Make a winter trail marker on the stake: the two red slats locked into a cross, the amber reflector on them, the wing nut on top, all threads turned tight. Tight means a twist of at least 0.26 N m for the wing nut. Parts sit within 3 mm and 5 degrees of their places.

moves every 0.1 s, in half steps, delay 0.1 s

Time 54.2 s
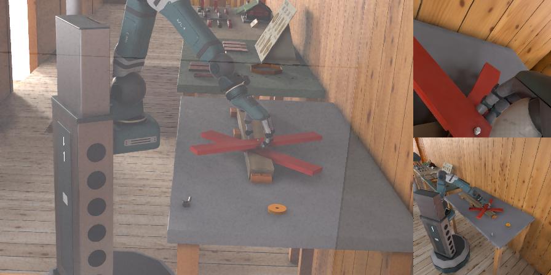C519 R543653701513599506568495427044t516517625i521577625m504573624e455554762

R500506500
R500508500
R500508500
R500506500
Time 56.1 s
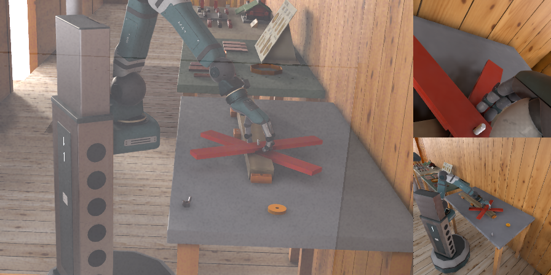C519 R543656701513599506568495427060t516509624i521586625m504582625e457554761

Rt499498500
Rt500502501
R492496494498502498500t500503501i500499500m500501501
R472494483494508492500t500504501
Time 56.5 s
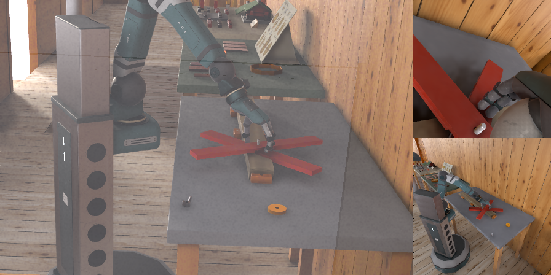C519 R543656701513599506568495427069t515503624i521588625m504586625e457554761

R454492475490512486500t500503500
R441490471486514482500
R435492471484514484500
R433492469486516486500t500499500
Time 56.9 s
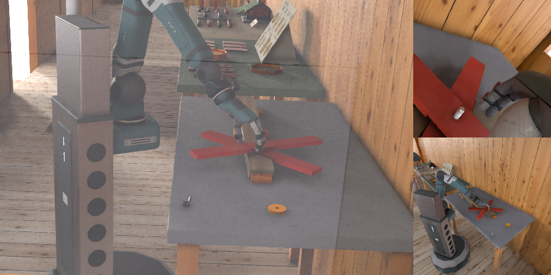C519 R535655696522597497561484422066t515507625i521587625m504588626e451553764

R443492463486516488500
R463494453488510496500
R481496446490506502500
R497498452494502504500
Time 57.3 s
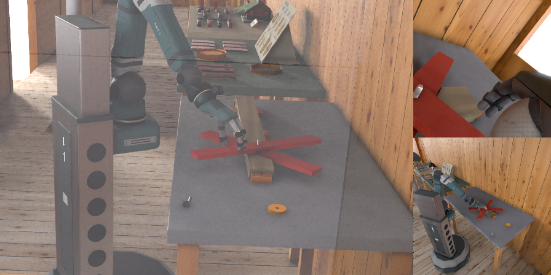C519 R523653687529594484551471419066t515506625i521587625m504587626e448553765

R505498466496500504500
R508498478496498504500
R506498486
hold
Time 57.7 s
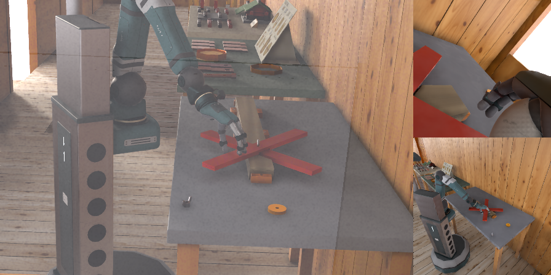C519 R524653680526595481552470420066t515506625i521587625m504587626e450553762

hold
R500498500
hold
R504490496500500502500t500502500i500498500m500499500
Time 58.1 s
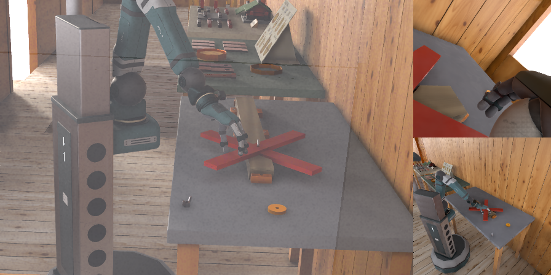C519 R524653679526595481552470420066t515506625i521587625m504587626e451553761

R508470488504500506500t500514499i500490500m500495499
R515460470506500508500t500503500i500498500m500499499
R527474441506502510500t501518498i500488499m500492499
R536492419508502510500t500496500i500502500m500499500
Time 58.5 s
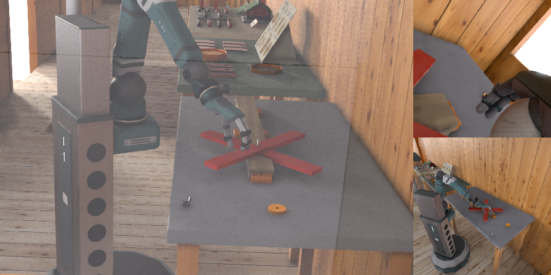C519 R527648675522596484553474419055t515513624i521582625m504585625e451553761

R538500409508502512500i500503500
R538498409506500510500
R538498409504500510500
R538498409506500510500
